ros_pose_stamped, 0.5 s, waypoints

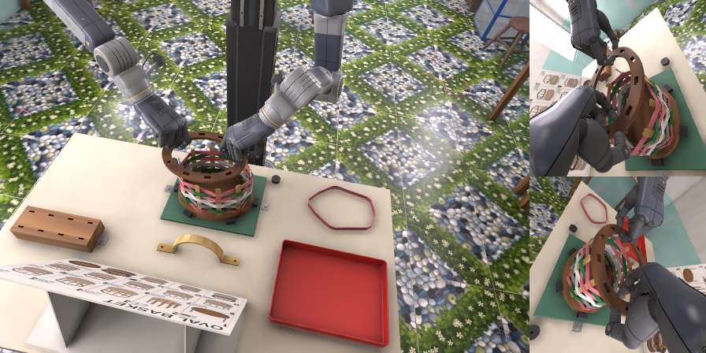R 400 -109 160, 14 0 -99, 31 95 5, 9, tips 17 30 106, 18 62 108, 6 45 63, -10 43 56, -22 42 50. L 402 66 159, 14 0 -99, -30 95 -4, 9, tips 17 -30 106, 18 -62 108, 6 -45 62, -10 -43 56, -22 -42 51. Base. Camera 977 170 813, -63 -5 -77, -16 98 7
right_pose: {position: {x: 0.4000, y: -0.1086, z: 0.1597}, orientation: {x: 0.158, y: 0.985, z: 0.013, w: 0.070}}
right_gripper: {position: 0.0089}
right_thumb: {thumb_x: 0.0173, thumb_y: 0.0296, thumb_z: 0.1063}
right_index: {index_x: 0.0178, index_y: 0.0617, index_z: 0.1085}
right_middle: {middle_x: 0.0063, middle_y: 0.0453, middle_z: 0.0627}
right_ring: {ring_x: -0.0104, ring_y: 0.0433, ring_z: 0.0558}
right_little: {little_x: -0.0223, little_y: 0.0421, little_z: 0.0504}
left_pose: {position: {x: 0.4015, y: 0.0662, z: 0.1586}, orientation: {x: -0.151, y: 0.986, z: -0.011, w: 0.069}}
left_gripper: {position: 0.0086}
left_thumb: {thumb_x: 0.0173, thumb_y: -0.0298, thumb_z: 0.1063}
left_index: {index_x: 0.0179, index_y: -0.0619, index_z: 0.1084}
left_middle: {middle_x: 0.0062, middle_y: -0.0450, middle_z: 0.0620}
left_ring: {ring_x: -0.0100, ring_y: -0.0431, ring_z: 0.0560}
left_little: {little_x: -0.0219, little_y: -0.0420, little_z: 0.0510}
base: {forward: 0.0000, left: 0.0000, turn_left: 0.000}

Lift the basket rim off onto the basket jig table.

right_pose: {position: {x: 0.3893, y: -0.2239, z: 0.1589}, orientation: {x: 0.159, y: 0.985, z: 0.012, w: 0.069}}
right_gripper: {position: 0.0000}
right_thumb: {thumb_x: 0.0173, thumb_y: 0.0356, thumb_z: 0.1033}
right_index: {index_x: 0.0208, index_y: 0.0489, index_z: 0.1015}
right_middle: {middle_x: 0.0063, middle_y: 0.0453, middle_z: 0.0626}
right_ring: {ring_x: -0.0108, ring_y: 0.0427, ring_z: 0.0556}
right_little: {little_x: -0.0220, little_y: 0.0420, little_z: 0.0503}
left_pose: {position: {x: 0.3903, y: -0.0469, z: 0.1580}, orientation: {x: -0.152, y: 0.986, z: -0.011, w: 0.070}}
left_gripper: {position: 0.0000}
left_thumb: {thumb_x: 0.0173, thumb_y: -0.0358, thumb_z: 0.1033}
left_index: {index_x: 0.0207, index_y: -0.0489, index_z: 0.1015}
left_middle: {middle_x: 0.0062, middle_y: -0.0450, middle_z: 0.0630}
left_ring: {ring_x: -0.0101, ring_y: -0.0435, ring_z: 0.0559}
left_little: {little_x: -0.0212, little_y: -0.0412, little_z: 0.0513}
